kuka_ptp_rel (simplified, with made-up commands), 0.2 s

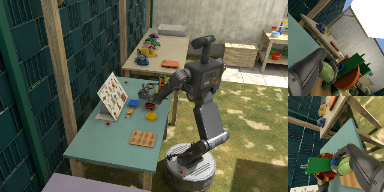R joints 27 33 -79 109 137 59 24, 461 -17 114, 66 75 3, 66 -56 -49, 15, tips 15 30 124, 24 60 125, 6 59 125, -10 42 57, -22 41 52. L joints 30 19 -28 49 -45 62 156, 533 76 110, -24 -97 4, -97 24 -6, 0, tips 21 -44 80, 17 -48 125, 6 -44 74, -10 -40 66, -23 -39 60. Torso joints 465. Base. Camera -1195 1392 1282, 71 -48 -52, -55 -84 2

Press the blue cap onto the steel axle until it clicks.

R: PTP_REL {A1 0.04, A2 -0.05, A3 0.02, A4 -0.07, A5 0.04, A6 -0.03, A7 -0.02}
R: GRIP(0.4)
L: PTP_REL {A1 -0.37, A2 0.10, A3 -0.08, A4 0.87, A5 -0.05, A6 -0.50, A7 0.24}
